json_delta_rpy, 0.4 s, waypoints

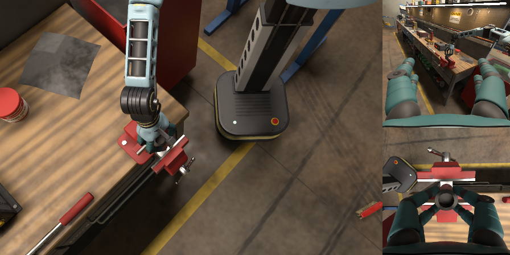R 473 -517 1072, 14 15 -98, 70 -71 0, 22, tips 19 -19 129, 19 19 130, -19 18 129, -19 -18 129. L 462 95 1312, 10 -99 -10, -97 -12 19, 112, tips 19 66 131, 19 -66 131, -19 -66 131, -19 66 131. Camera 714 -462 1910, -31 4 -95, 4 100 3

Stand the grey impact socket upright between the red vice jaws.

{"right": {"position": {"x": 0.3, "y": 0.2, "z": -42.0}, "rotation": {"roll": 0.0, "pitch": -0.2, "yaw": 0.0}, "grip": 0.07, "thumb": {"thumb_x": -0.1, "thumb_y": 9.6, "thumb_z": -3.7}, "index": {"index_x": 1.0, "index_y": -17.1, "index_z": -6.0}, "middle": {"middle_x": 1.0, "middle_y": -15.0, "middle_z": -6.0}, "ring": {"ring_x": 1.0, "ring_y": 13.9, "ring_z": -4.9}}, "left": {"position": {"x": 0.1, "y": 0.2, "z": 0.0}, "rotation": {"roll": -0.1, "pitch": -0.1, "yaw": 0.0}}}
